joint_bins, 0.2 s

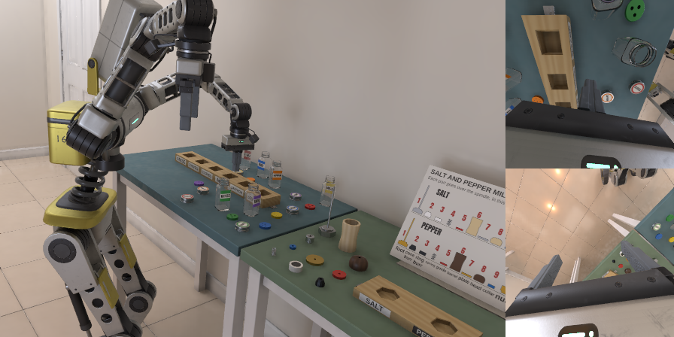R joints 151 -9 107 75 31 102 117, 331 -440 441, 0 0 -100, 0 100 0, 110. L joints 120 43 -126 106 -72 72 -10, 432 202 127, 0 0 -100, -89 -45 0, 0. Torso joints 423. Base. Camera 441 -1345 644, 3 95 -32, 100 0 10

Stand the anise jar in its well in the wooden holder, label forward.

128 128 128 128 128 128 128 255 127 118 132 120 134 130 136 0 128 128 128 128
